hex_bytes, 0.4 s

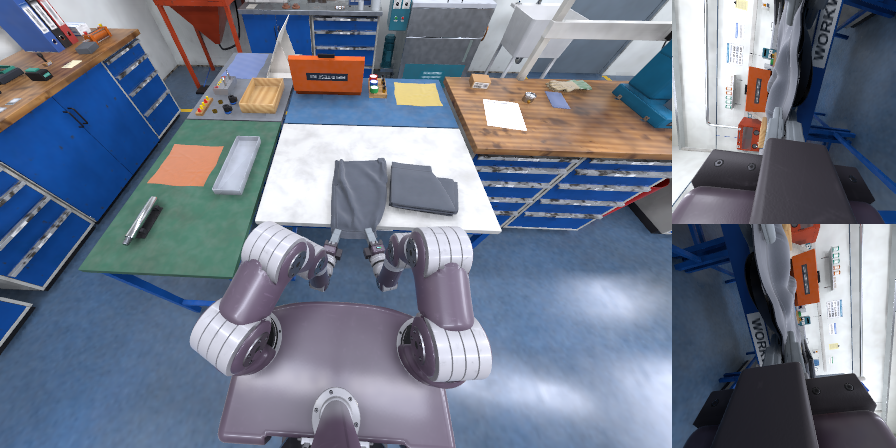R 135 808 488, -22 7 97, 0 -100 7, 8. L 5 810 484, 30 7 95, -1 100 -7, 7. Base. Camera 1629, 0 84 55, 100 0 0

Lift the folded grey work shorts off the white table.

8698EA79E94B7FE869EF57D77147756B480679FF487FF7FC800
